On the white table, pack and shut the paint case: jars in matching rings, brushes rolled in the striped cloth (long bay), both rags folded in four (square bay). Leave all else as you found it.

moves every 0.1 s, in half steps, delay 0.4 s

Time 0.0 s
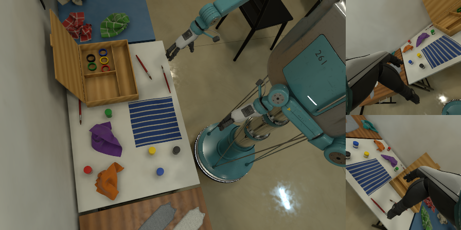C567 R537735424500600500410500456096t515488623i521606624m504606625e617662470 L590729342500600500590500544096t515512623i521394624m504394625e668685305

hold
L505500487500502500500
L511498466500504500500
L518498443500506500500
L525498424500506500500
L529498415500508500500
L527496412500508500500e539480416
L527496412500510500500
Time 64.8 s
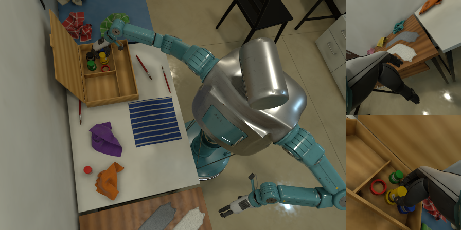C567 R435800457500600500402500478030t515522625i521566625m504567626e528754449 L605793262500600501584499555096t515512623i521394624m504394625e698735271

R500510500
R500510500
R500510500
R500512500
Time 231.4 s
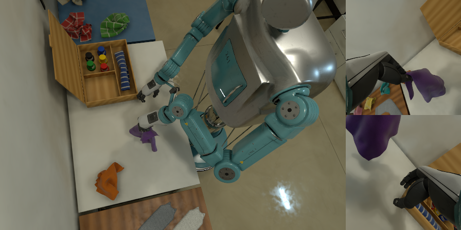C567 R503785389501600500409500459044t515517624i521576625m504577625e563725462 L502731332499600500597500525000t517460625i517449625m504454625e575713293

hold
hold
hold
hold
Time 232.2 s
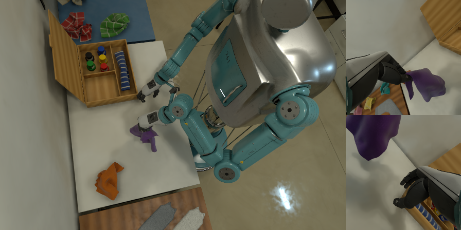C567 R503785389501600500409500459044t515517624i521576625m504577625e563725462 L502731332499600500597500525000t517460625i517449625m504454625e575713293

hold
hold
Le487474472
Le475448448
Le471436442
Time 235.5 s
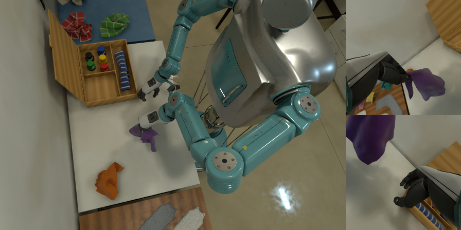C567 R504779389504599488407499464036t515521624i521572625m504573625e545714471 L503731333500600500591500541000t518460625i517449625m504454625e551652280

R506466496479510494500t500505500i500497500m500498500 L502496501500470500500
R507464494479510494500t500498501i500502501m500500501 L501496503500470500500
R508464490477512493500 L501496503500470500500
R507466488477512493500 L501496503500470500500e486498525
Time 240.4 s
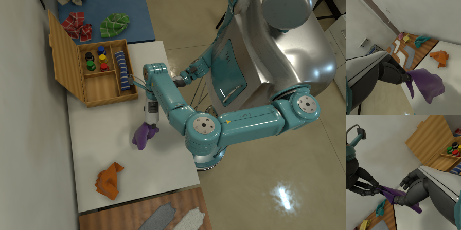C567 R516733360473519406409527531033t515523625i521571626m504571626e594729455 L504726335500600500493500600000t519459625i517449626m504457623e539656303

hold
R495502485
R489506472
R482508457
R481508450
R480510445
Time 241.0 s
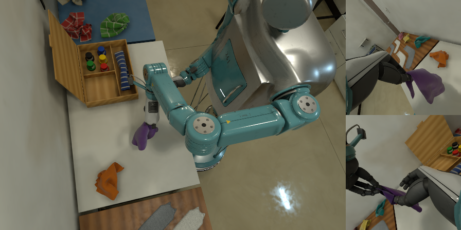C567 R516733359473519406409527531033t515523625i521571626m504571626e594729454 L504726335500600500493500600000t519459625i517449626m504457623e539656303

R483510449e477502453
R487508456e480500462
R491506469e487500472
R496504483e496500483
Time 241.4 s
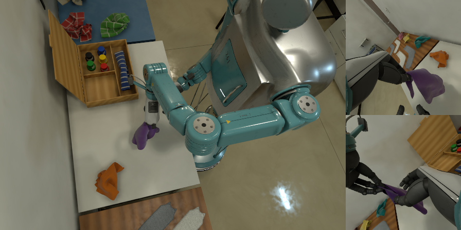C567 R513735350473519406409527531033t515523625i521571626m504571626e591730443 L504726335500600500493500600000t519459625i517449626m504457623e539656303

Re498500495
hold
hold
hold
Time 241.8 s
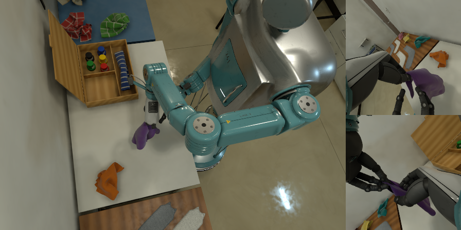C567 R510737342473519406409527531033t515523625i521571626m504571626e588730437 L504726335500600500493500600000t519459625i517449626m504457623e539656303

hold
Rt500502500i500498500m500498500
Rt500506500i500494500m500494500
hold
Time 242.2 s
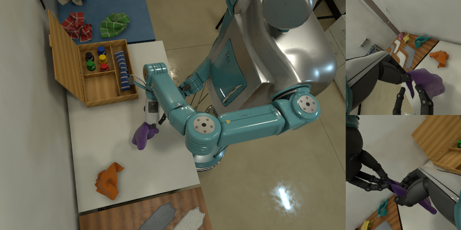C567 R510737342473519406409527531033t515523625i521571626m504571626e588730437 L504726335500600500493500600000t519459625i517449626m504457623e539656303

Rt500506500i500494500m500494500
Rt500505500i500494500m500494500
Rt500505500i500494500m500494500
Rt500505500i500493500m500494500
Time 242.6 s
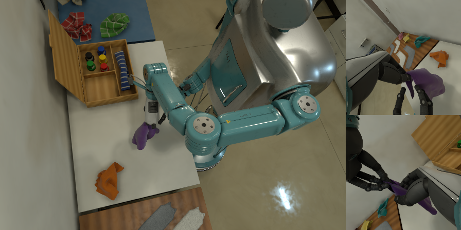C567 R510737342473519406409527531025t515527625i521567626m504567626e588730437 L504726335500600500493500600000t519459625i517449626m504457623e539656303

Rt500505500i500493500m500494500
Rt499505500i500493500m500494500
Rt499505499i500493499m500494499
Rt500506499i500493499m500494499
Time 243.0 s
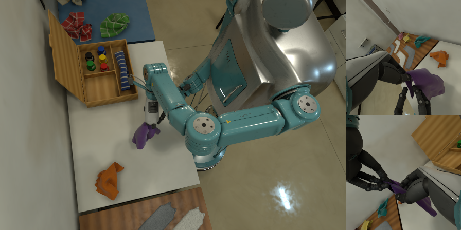C567 R510737342473519406409527531011t516534625i521559626m504559626e588730437 L504726335500600500493500600000t519459625i517449626m504457623e539656303

Rt500505500i500494499m500494500
Ri500494499m500495500
Rt500506500m500495500
Rt500507499i499497499m500498499
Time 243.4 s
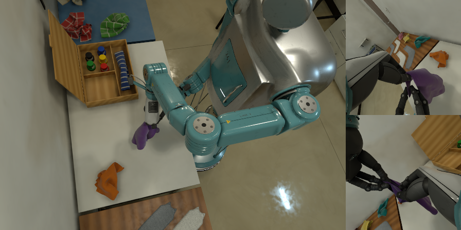C567 R510737342473519406409527531000t515538624i521552626m504552625e588730437 L504726335500600500493500600000t519459625i517449626m504457623e539656303

Rt501512496i498492497m500496498
Rt502520492i498487494m501494496
Rt503524490i498483493m501492496
hold
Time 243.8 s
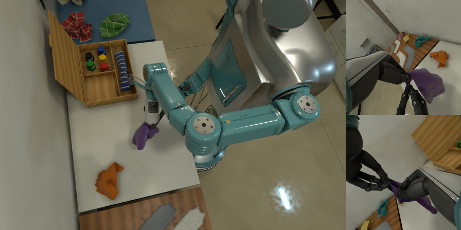C567 R510737342473519406409527531000t515539626i522552626m504550626e588730437 L504726335500600500493500600000t519459625i517449626m504457623e539656303

hold
Rm500493496
hold
hold
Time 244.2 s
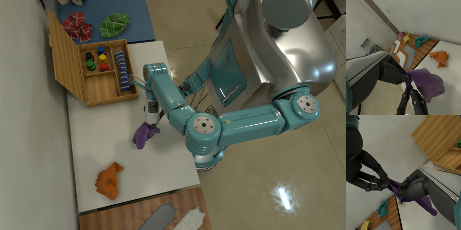C567 R510737342473519406409527531000t515540625i522550625m505548625e588730437 L504726335500600500493500600000t519459625i517449626m504457623e539656303

hold
hold
hold
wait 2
Lt498481492i503515494m501500499
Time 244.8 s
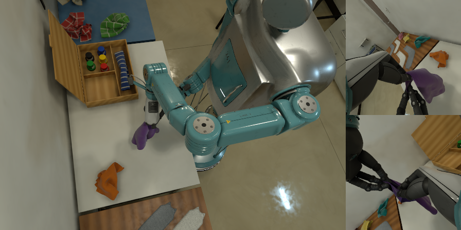C567 R510737342473519406409527531000t515540625i522550625m504547625e588730437 L504726335500600500493500600000t519459625i517449626m504457623e539656303

Lt497494497i503505498m500490502
Lt496511499i502487500m500479503
Lt494519499i500483499m500475503
Lt495520499i501481500m500484500
Lt498513500i501487500m500489500
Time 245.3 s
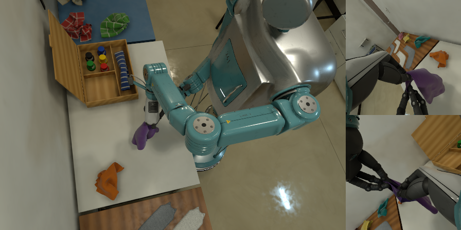C567 R510737342473519406409527531000t515540625i522550625m504547625e588730437 L504726335500600500493500600000t520460625i521448626m504452624e539656303

Lt499504500i501494500
hold
Lt500499500i500501500m500499500
Li500501500
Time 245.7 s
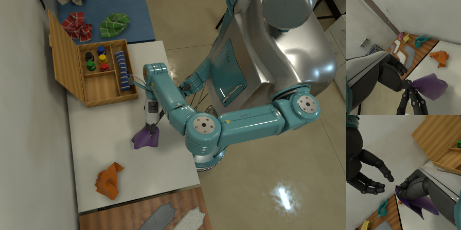C567 R510737342473519406409527531000t515540625i522550625m504547625e588730437 L504726335500600500492500600032t515478624i521430626m504432625e539656303

hold
hold
hold
R495494507504498500500 L501494485500506504500
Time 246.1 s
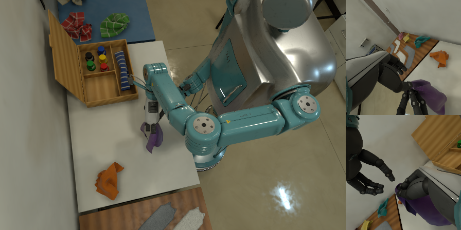C567 R510737342473519406409527531000t515540625i522550625m504547625e588730437 L504726335500600500492500600034t515478624i521429625m504429625e539656303

R490490515511496500500 L503486469500512511500
R483484521516496502500 L506480451499518515500e522460444
R480478524520494503500e475500514 L510482442500520517500e529458436
R479474522523494502500e447498520 L513490445503520520500
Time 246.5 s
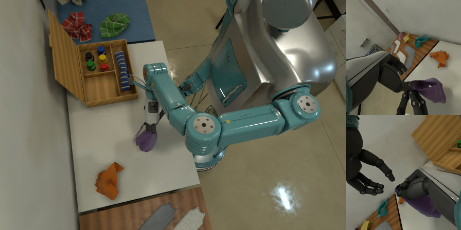C567 R509736343474521406409527531000t515540625i522550625m504547625e587730438 L504725333498600500495500600034t515478624i521429625m504429625e539656302

R480474514525496503500e427496523 L515500454505520521500
R479478509526496506500e425492516 L514506465504518523500
R482482508526496506500e441490503 L513508473506516524500
R484482507528498506500e453490493 L514510475508516524500
